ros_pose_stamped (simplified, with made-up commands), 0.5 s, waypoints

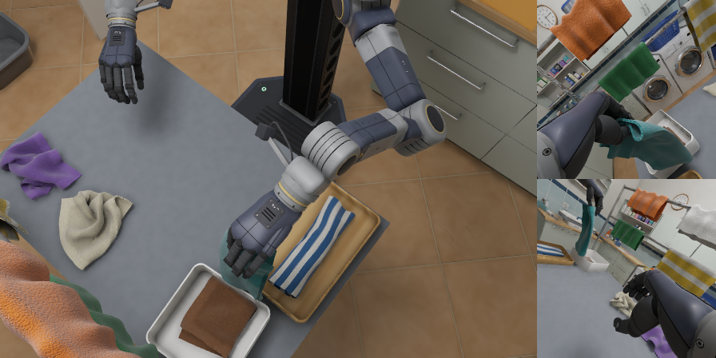R 492 -102 192, 35 37 -86, 74 46 50, 50, tips 15 14 124, 21 79 126, 4 80 126, -12 80 121, -27 82 110. L 650 343 319, 37 -5 -93, -92 13 -37, 1, tips 14 -43 123, 22 -55 127, 4 -63 126, -12 -72 121, -27 -77 109. Base. Camera 766 494 1099, -30 -23 -93, -61 79 0
right_pose: {position: {x: 0.4921, y: -0.1022, z: 0.1919}, orientation: {x: 0.452, y: 0.852, z: 0.256, w: 0.069}}
right_gripper: {position: 0.0503}
right_thumb: {thumb_x: 0.0150, thumb_y: 0.0142, thumb_z: 0.1242}
right_index: {index_x: 0.0212, index_y: 0.0793, index_z: 0.1255}
right_middle: {middle_x: 0.0041, middle_y: 0.0796, middle_z: 0.1255}
right_ring: {ring_x: -0.0124, ring_y: 0.0800, ring_z: 0.1214}
right_little: {little_x: -0.0275, little_y: 0.0819, little_z: 0.1097}
left_pose: {position: {x: 0.6502, y: 0.3430, z: 0.3190}, orientation: {x: -0.642, y: 0.743, z: -0.144, w: 0.125}}
left_gripper: {position: 0.0007}
left_thumb: {thumb_x: 0.0135, thumb_y: -0.0430, thumb_z: 0.1230}
left_index: {index_x: 0.0225, index_y: -0.0549, index_z: 0.1269}
left_middle: {middle_x: 0.0040, middle_y: -0.0625, middle_z: 0.1256}
left_ring: {ring_x: -0.0124, ring_y: -0.0720, ring_z: 0.1213}
left_little: {little_x: -0.0274, little_y: -0.0767, little_z: 0.1092}
base: {forward: 0.0000, left: 0.0000, turn_left: 0.000}

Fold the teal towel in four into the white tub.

right_pose: {position: {x: 0.4922, y: -0.1023, z: 0.1918}, orientation: {x: 0.452, y: 0.852, z: 0.256, w: 0.069}}
right_gripper: {position: 0.0502}
right_thumb: {thumb_x: 0.0151, thumb_y: 0.0136, thumb_z: 0.1240}
right_index: {index_x: 0.0213, index_y: 0.0792, index_z: 0.1256}
right_middle: {middle_x: 0.0036, middle_y: 0.0793, middle_z: 0.1256}
right_ring: {ring_x: -0.0123, ring_y: 0.0799, ring_z: 0.1212}
right_little: {little_x: -0.0274, little_y: 0.0821, little_z: 0.1097}
left_pose: {position: {x: 0.6485, y: 0.3434, z: 0.3095}, orientation: {x: -0.641, y: 0.743, z: -0.144, w: 0.124}}
left_gripper: {position: 0.0000}
left_thumb: {thumb_x: 0.0199, thumb_y: -0.0733, thumb_z: 0.1064}
left_index: {index_x: 0.0187, index_y: -0.0307, index_z: 0.1160}
left_middle: {middle_x: 0.0040, middle_y: -0.0620, middle_z: 0.1255}
left_ring: {ring_x: -0.0122, ring_y: -0.0712, ring_z: 0.1219}
left_little: {little_x: -0.0273, little_y: -0.0768, little_z: 0.1092}
base: {forward: -0.0001, left: 0.0002, turn_left: 0.000}
